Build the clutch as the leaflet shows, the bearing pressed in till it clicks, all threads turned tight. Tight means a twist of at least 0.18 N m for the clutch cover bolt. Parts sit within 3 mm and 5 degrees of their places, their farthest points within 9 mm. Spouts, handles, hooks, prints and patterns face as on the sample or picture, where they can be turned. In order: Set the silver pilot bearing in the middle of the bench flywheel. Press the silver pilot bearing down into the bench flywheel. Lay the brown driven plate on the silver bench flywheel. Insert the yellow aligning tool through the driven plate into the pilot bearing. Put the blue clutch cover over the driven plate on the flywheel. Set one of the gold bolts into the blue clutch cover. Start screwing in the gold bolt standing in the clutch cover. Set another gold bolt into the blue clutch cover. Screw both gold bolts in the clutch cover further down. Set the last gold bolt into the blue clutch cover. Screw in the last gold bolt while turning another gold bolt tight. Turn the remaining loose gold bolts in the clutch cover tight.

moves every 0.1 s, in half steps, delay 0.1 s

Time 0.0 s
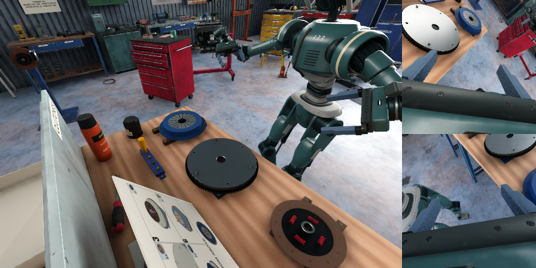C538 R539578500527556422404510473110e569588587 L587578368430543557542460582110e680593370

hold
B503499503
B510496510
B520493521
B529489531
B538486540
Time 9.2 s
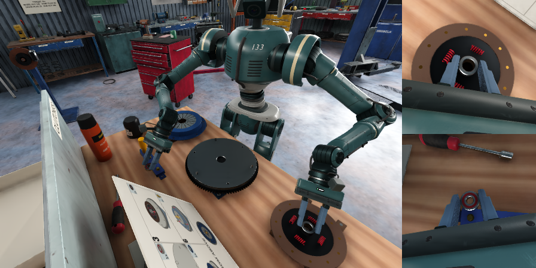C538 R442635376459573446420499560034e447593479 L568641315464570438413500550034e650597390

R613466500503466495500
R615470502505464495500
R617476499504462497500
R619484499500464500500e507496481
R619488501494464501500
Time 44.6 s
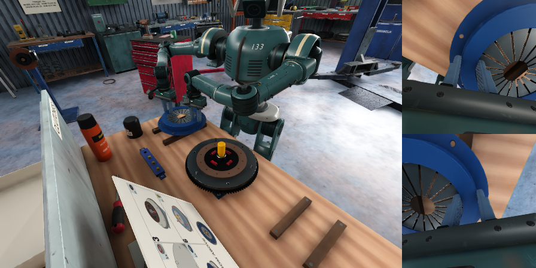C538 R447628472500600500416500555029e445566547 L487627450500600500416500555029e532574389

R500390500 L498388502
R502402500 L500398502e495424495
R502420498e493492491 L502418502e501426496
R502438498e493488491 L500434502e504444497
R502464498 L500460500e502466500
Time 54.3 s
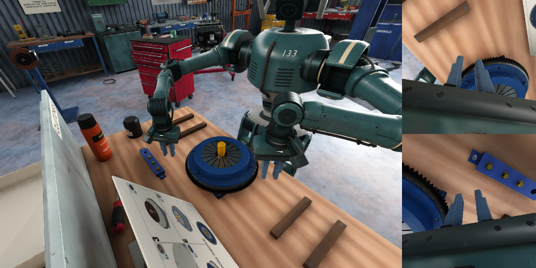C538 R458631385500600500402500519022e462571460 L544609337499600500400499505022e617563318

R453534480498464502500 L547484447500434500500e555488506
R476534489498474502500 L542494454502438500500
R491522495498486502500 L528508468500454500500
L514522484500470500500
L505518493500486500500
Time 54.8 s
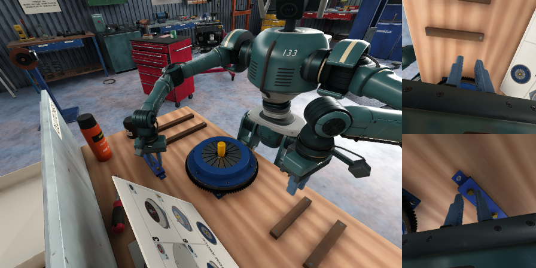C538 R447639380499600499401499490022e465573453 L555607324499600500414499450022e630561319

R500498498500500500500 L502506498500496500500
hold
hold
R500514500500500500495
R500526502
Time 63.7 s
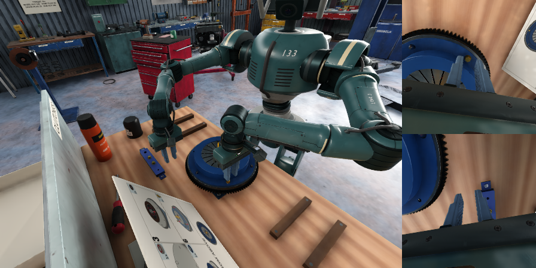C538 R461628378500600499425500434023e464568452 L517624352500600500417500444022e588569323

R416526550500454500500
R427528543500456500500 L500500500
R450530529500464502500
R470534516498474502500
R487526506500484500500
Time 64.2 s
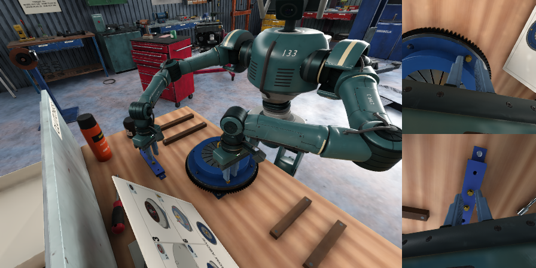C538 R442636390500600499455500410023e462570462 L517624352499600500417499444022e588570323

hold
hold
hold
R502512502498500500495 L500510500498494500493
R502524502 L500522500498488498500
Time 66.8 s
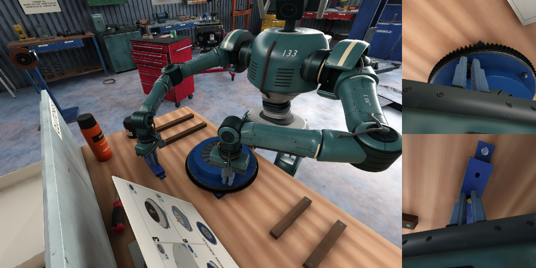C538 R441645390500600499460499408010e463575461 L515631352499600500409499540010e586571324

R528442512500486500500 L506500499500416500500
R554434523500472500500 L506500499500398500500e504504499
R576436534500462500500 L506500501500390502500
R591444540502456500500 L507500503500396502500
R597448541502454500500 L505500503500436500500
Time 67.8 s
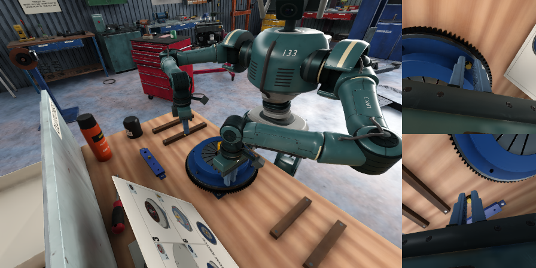C538 R481616407500600499525499403010e459563479 L517631353499600500420499440016e588574324

R610486507502452498500
R614504490502452498500
R615514482500452498500
R612516480500452500500
R612516478500452500500
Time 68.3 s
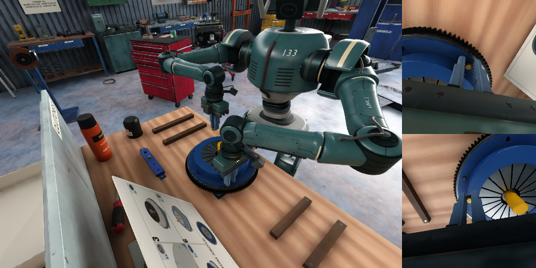C538 R511615406500600500566500425010e460562465 L517631352499600500420499440016e588574324

R610518476500454498500
R598524480500458498500
R580530482500464500500
R545538488500478500500
R513542490
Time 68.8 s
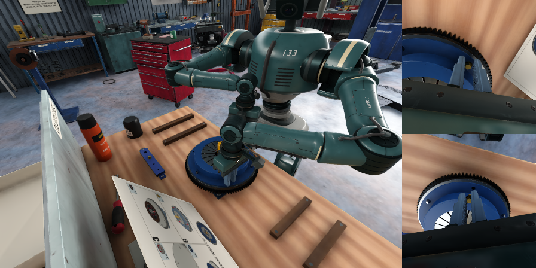C538 R536620401500600500589500454010e471566439 L517631352499600499420499440016e588574324

R499528496
hold
hold
R500500500
L500500500500506500484
R500506498 L498500498500530500500
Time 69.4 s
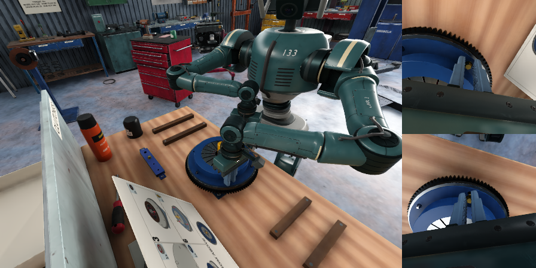C538 R537626400500600500590500456010e472570437 L517631353499600500420499440016e588574324

R500512498 L498500498500558500500
R500512500 L496500499500584498500
R500512500 L494500499500600498500
R500514500 L494500501500606498500
R500514500 L494500501500600500500
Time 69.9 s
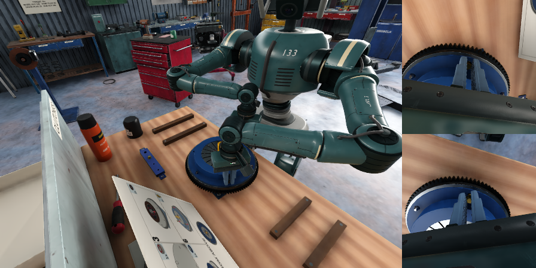C538 R537629399500600500590500456010e472571437 L516631352499600500400499496010e587572324

R500512500 L496500501500562500500
R500508498500502498500
R500508498500514498500 L500500500
R502508498500530500500 L500500500500500500500
R502508498500552500500
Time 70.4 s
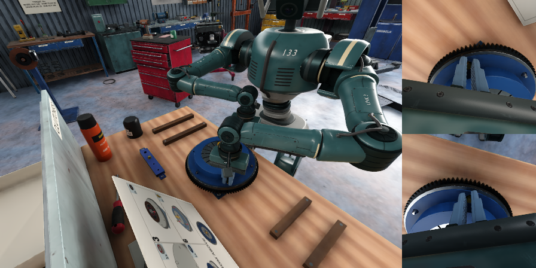C538 R537631399501600500588500453010e472572438 L515631352499600500409499542010e586571324

R503508495500572500500
R503508495500584500500
R503508493500586500500
R501508494500580500500
R501508494500570500500
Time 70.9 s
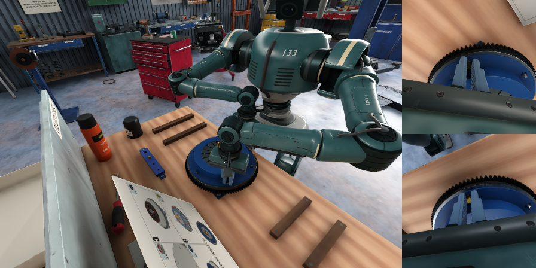C538 R538631399500600500548500412010e473576438 L515631352499600500409499542010e586571324

R499508496500544500500
hold
hold
hold
R500506500500474498510 L502500500500474500510
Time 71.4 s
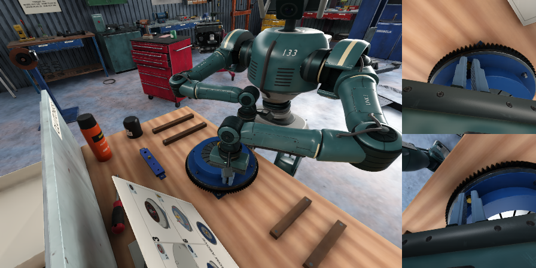C538 R538631398500600500509500400010e474578438 L515631352499600500409499542010e586571324

R500506500500444498506 L504500499500444500506
R498504502498418500500 L506500499500418500500e502502500
R497498507498398500500 L506500499500400502500
R497494505498390498500 L506500501500390502500
R496496503500396500500 L507500503502396502500
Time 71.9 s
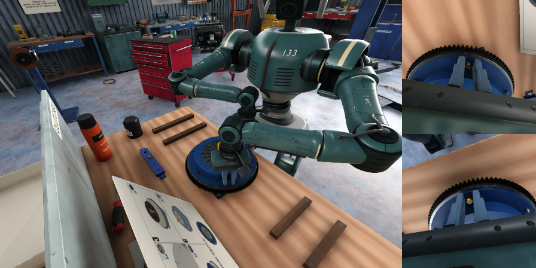C538 R538631399500600500562499422016e473575438 L516631352499600500401499486016e587572324

R496498503500436500500 L502500502500436500500
R498500500500478500500 L500500500500478500500
L500500500500496500500
R500500500 L500502500
R500500500500500500500
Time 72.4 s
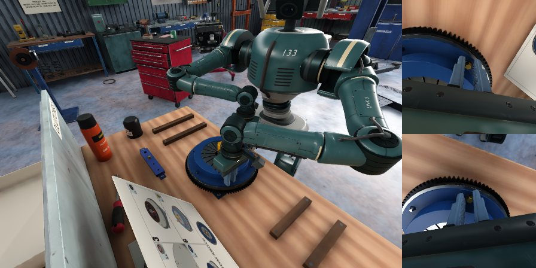C538 R537631399501600500592500461016e472571438 L517631353499600500420499440016e588574324

hold
R500500500500506500484 L500500500500506500484
R502500500500530500500 L498500500500530500500
R504500499500558500500 L498498498500560500500
R504500497500584500500 L496498499500584498500
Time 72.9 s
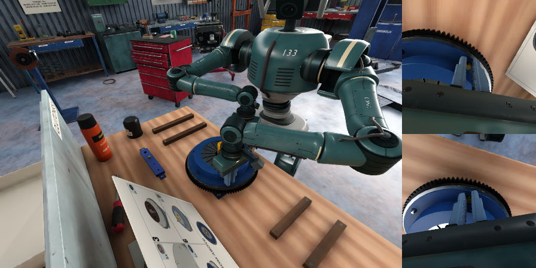C538 R537631399501600500588500452010e472572438 L517631352499600500415499448010e588574324

R503500495502600500500 L494498499500600498500
R503500495502606500500 L494498501500606498500e492482499
R503500495500598500500 L494498501500598500500
R501500496500562500500 L496498503500562500500
hold
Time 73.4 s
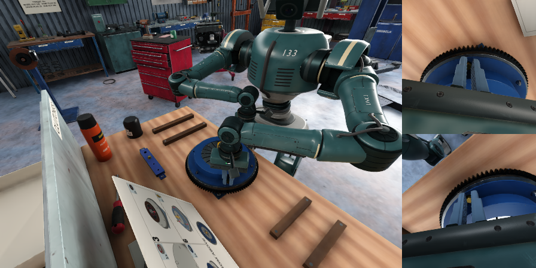C538 R538631398501600500519499402010e473577438 L516631352499600500406499533010e586571324

L500498500
hold
hold
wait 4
R502500500500474500510 L502496500500474500510
R500500502500444500506 L504496499500444500506
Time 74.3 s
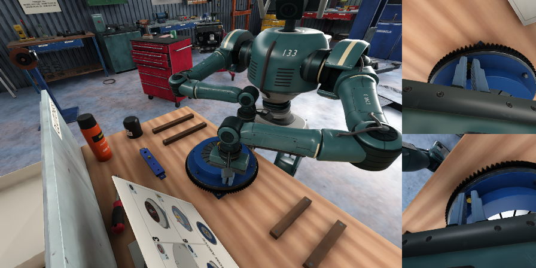C538 R538631398501600500511500401010e474578438 L515631352499600500408499540011e586570324

R499500504498416500500 L506500499500418500500
R497500507500398500500 L506502499500400502500
R497500507500390500500 L506502501500390502500
R497500505500396498500 L507502503500396500500
R496500503500436498500 L503500504500436500500
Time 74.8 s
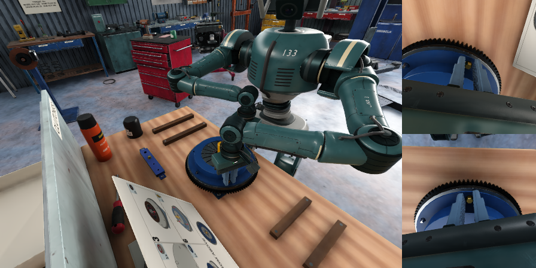C538 R538631399500600500583500445016e473572437 L517631352499600500410499456016e588573324

R498500500500478500500 L500500502500478500500
R500500500
hold
hold
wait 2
L500502500
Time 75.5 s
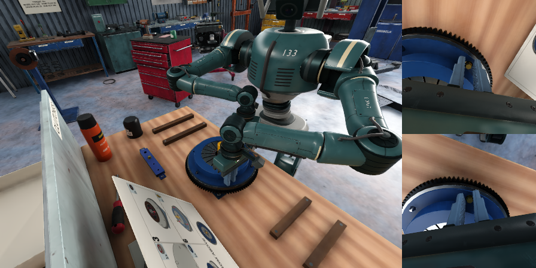C538 R537631400501600500592500461016e472571438 L517631353500600500420499440016e588574324

hold
hold
hold
R502500500500530500484 L498500498500530500484
R504500497500562500500 L496500499500562500500
R504500497500586500500 L494500499500586500500
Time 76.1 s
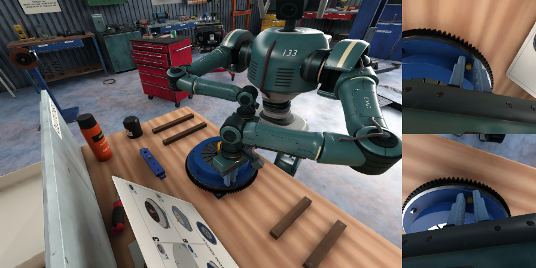C538 R537631400501600500591500458016e472571438 L517631353500600500418499443016e588574324

R503500495500600500500 L494500499500600500500e494484499
R503500493502606500500 L494500501500606498500
R501500494502598500500 L494500501500598498500
R501500496500560500500 L496500501500560500500
R500500498498522500500 L498500500500522500500
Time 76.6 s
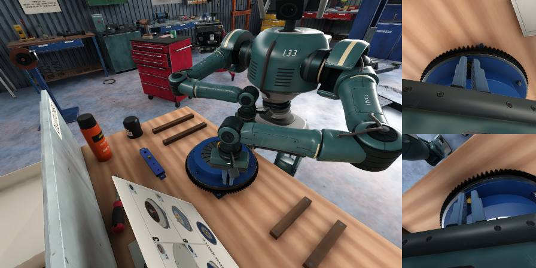C538 R538631398501600500519500402010e474577438 L516631352500600500406500534010e586571324

hold
R500500500500500500500
hold
R500500500500496500510 L500500500500494500510
R500500502500474500506 L502500500500474500506
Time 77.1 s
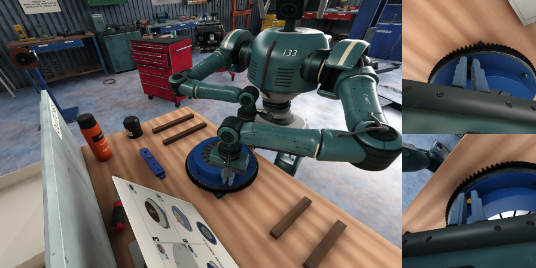C538 R538631398501600500509500400010e474577438 L515631352500600500409500542010e586571324

R498500502500446500500 L504500499500446500500
R499500504500418500500 L506500499500418502500
R499500504500398500500 L506500499500398502500
R497500505500390500500 L506500501500390500500
R497500505500398498500 L505500503500398500500
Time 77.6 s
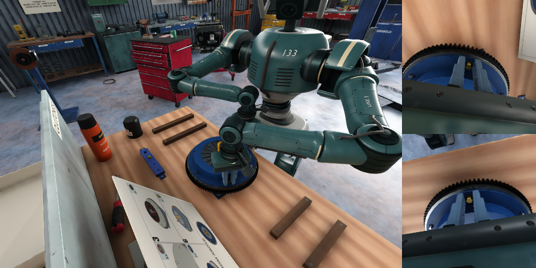C538 R538631399500600500570500429016e473573437 L517631352499600500403499475016e587572324

R496500503500436498500 L503500504500436500500
R498500500500476500500
R500500500
L500500500500500500500
hold
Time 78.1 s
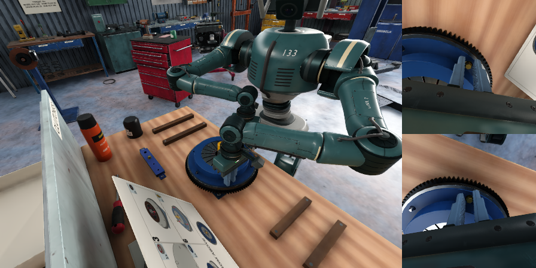C538 R537631400501600501592500462016e472570437 L517631353500600500420500440016e588574324

R500500500500506500484 L500500498500506500484
R502500500500530500500 L498500498500530500500e500490498
R502500498500560500500 L498500498500558500500
R504500497500586500500e505526503 L496500499500584500500
R503500495500600500500 L494500499500600498500
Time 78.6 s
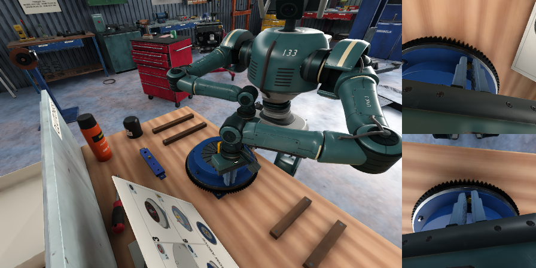C538 R538631399501600500576500435010e472572438 L517631352499600500406499467010e587573324

R503500495500606500500 L494500501500606498500
R501500494500598500500 L494500501500600500500
R501500496500562500500 L496500501500562500500
L498500500500522500500
hold
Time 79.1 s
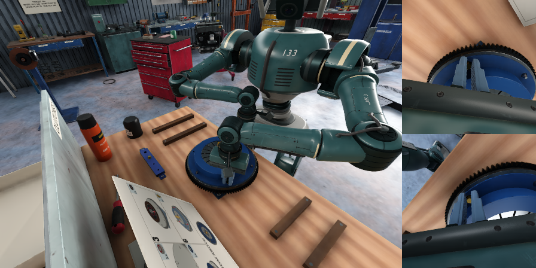C538 R538631398501600499509499400010e474578438 L515631352500600500409500542010e586571324

R500500500500500500500
R500500500500496500510 L500500500500494500510
R500500502500474500506 L500500500500472500506
R500500502500446500500 L504500499500446500500
R499500504500418500500 L506500499500420502500
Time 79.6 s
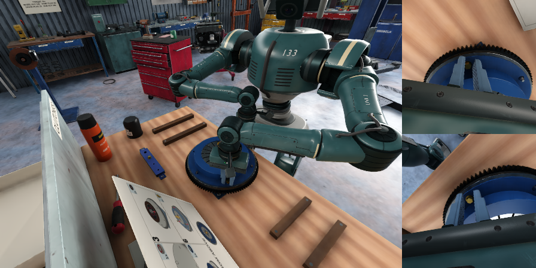C538 R538631399501600500522500403016e474577438 L515631352500600500404500529016e586571324

R497500505500398500500 L506502499500400502500
R497500505500392500500 L506502501500390500500e504506499
R497500505500398498500 L506500501500396500500
R496500503500434498500 L504500501500436500500
L500500502500478500500
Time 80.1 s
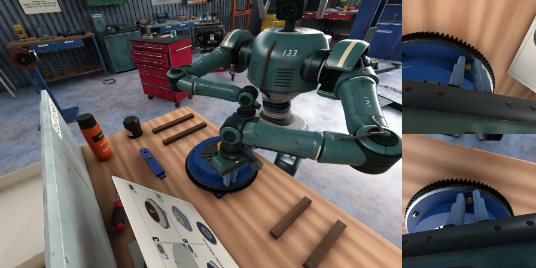C538 R537631400501600500590499457016e472572438 L517631352500600500418499443016e587573324

hold
hold
R502500500500530500484 L500500498500530500484
R504500499500562502500 L498500498500562500500
R504500497500586502500 L495500497500586500500
